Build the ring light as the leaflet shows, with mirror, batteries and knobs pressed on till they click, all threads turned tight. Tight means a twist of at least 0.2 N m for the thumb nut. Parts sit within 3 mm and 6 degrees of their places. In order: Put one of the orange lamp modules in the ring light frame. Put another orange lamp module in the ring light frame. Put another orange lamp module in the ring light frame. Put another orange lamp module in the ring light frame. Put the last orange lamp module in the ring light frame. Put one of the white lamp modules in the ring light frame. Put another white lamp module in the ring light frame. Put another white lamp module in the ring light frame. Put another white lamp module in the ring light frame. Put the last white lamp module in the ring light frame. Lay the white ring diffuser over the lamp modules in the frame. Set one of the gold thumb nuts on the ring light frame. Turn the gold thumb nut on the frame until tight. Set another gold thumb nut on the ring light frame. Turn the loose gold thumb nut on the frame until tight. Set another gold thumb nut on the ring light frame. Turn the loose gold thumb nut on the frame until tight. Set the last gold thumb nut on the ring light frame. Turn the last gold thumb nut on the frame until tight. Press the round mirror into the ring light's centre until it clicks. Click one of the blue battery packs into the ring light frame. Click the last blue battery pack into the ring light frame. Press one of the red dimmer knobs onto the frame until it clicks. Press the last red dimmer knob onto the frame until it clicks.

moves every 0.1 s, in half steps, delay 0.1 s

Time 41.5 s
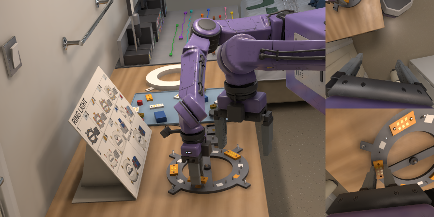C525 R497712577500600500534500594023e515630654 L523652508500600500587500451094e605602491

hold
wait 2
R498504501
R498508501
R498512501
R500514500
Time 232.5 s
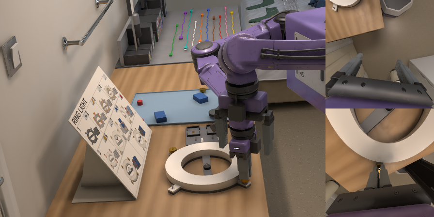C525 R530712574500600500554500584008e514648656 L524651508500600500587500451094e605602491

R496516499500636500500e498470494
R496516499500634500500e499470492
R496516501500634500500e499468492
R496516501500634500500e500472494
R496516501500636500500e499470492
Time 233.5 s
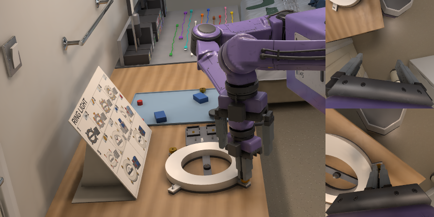C525 R530712574500600500558500418008e515633653 L524651508500600500587500451094e605602491

R499514503500628500500e508464487
R499514503500592500500
hold
hold
hold
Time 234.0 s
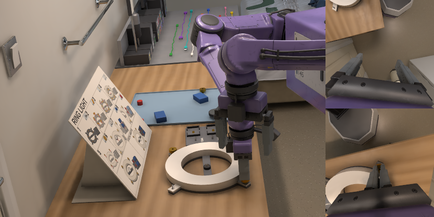C525 R530712574500600500485500401009e516626651 L524652508500600500587500451094e605602491

hold
R501506502
R501498502500496500500
R501496502500460500500
R501496502500418500500e493526511
R501498502500384500500
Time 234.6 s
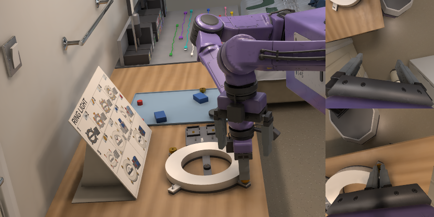C525 R530711574500600500495500400009e516625651 L523652508500600500587500451094e605602491

R498500501500372500500e490544516
R498500501500368500500e493544511
R498500501500368500500e494544513
R500500500500368500500e495542510
R500500500500368500500e497540509
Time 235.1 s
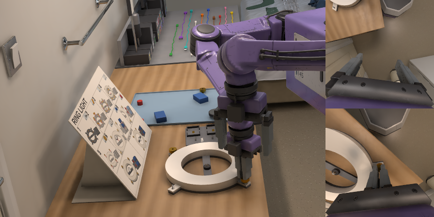C525 R530711574500600500578500437009e514634654 L523652508500600500587500451094e605602491

R500502500500370500500e499542504
R501502502500370500500
R500500500500368500500e501538508
R501502502500368500500
R500500500500368500500e504544505
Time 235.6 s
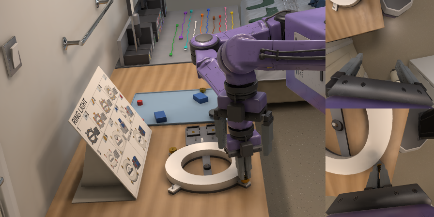C525 R530711574500600500596500529009e514642656 L523652508500600500587500451094e605601491

R500500500500368500500
R500502500498368501500e504540507
R500502500498368501500e505534503
R500500500498368501500e506536504
R500500500500368500500e507534502
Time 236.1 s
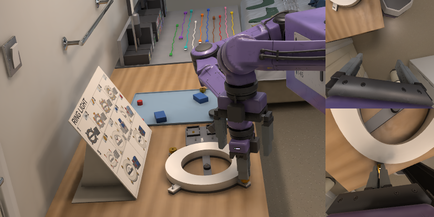C525 R530711574500600500529500596009e515650657 L523652508500600500587500451094e605601490

R501500502500368500500e509538501
R501500502500368500500
R501500502498368501500e509532501
R500500500498370501500e509530501
R500502500500370500500e511534501
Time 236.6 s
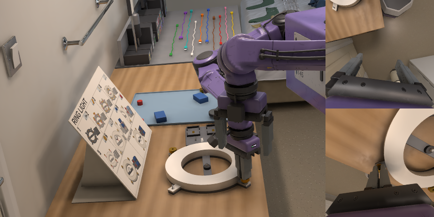C525 R530711574500600500437500578009e516657657 L523652508500600500587500451094e605601491

R500502500500368500500
R500500500500368500500e512532498
R500502500500374500500
R500506500500412500500
R500512500500460500500e509520501
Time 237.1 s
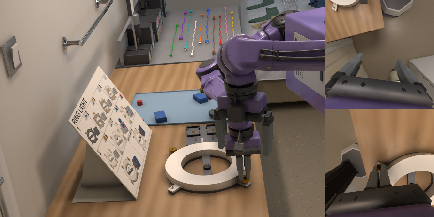C525 R530711574500600500400500494009e519664657 L523652508500600500587500451094e605602491

R500512500500528500500e503506501
R500512500500582500500e497494503
R500512500500618500500e492482502
R500512500500632500500e490478503
R500514500500636500500e490476501
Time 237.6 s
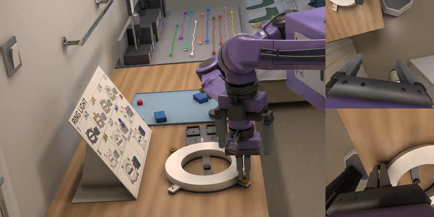C525 R530712574500600500404500528009e518664657 L524651508500600500587500451094e605601490

R499514498500636500500e491476499
R499514498500634500500e492476501
R499516498500634500500e493476498
R497516499500636500500e494476500
R497516499500636500500e494476500
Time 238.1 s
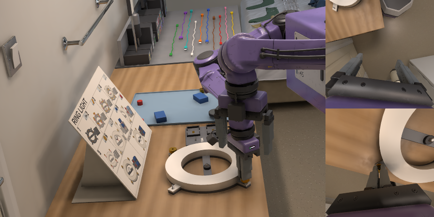C525 R530712574500600500469500595009e516657657 L524651509500600500587500451094e605601491

R497516499500636500500e495478497
R497518499500636500500e495478497
R496518499500636500500e495474497
R496518499500634500500e496476499
R496520499500634500500e497476497
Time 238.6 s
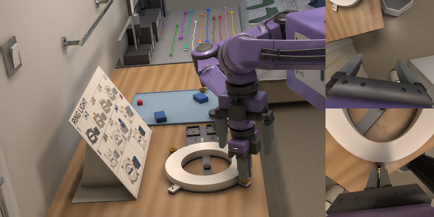C525 R530712574500600500562500578009e515651656 L524651508500600500587500451094e605601491

R496520499500634500500e497474497
R496520499500636500500e498476494
R496520501500636500500e498472494
R496520501500636500500e499476496
R496520501500636500500e500474494
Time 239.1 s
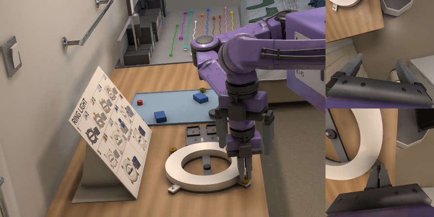C525 R530712574500600500600500493009e514644655 L524651508500600500587500451094e605601490

R496520501500636500500e500472494
R496518501502636499500e501470491
R497518503502634499500e502470493
R497518503500634500500e503468491
R499518503500634500500e505470488
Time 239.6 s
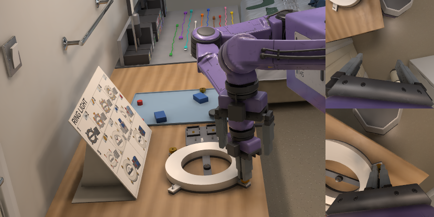C525 R530712574500600500541500409009e514634653 L524651508500600500587500451094e605601490

R499518503500628500500e505468490
R499518503500592500500
R499518503500552500500
hold
hold
